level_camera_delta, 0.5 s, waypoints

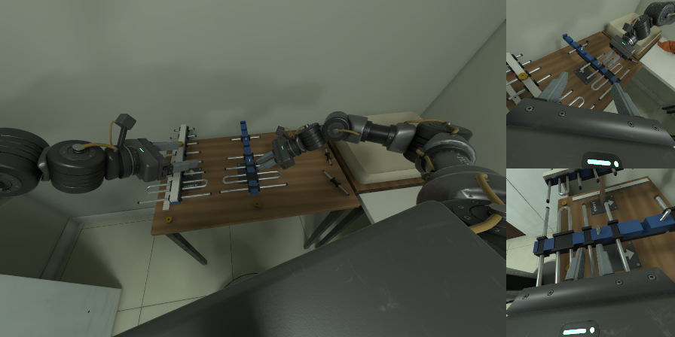R 28 533 424, -81 58 -10, -13 -2 99, 22. L -187 364 324, 59 53 61, 72 0 -70, 80. Base. Head -21 53. Camera 684, 0 80 60, 100 0 0

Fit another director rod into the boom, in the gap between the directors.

R514475500500507500506 L500500500
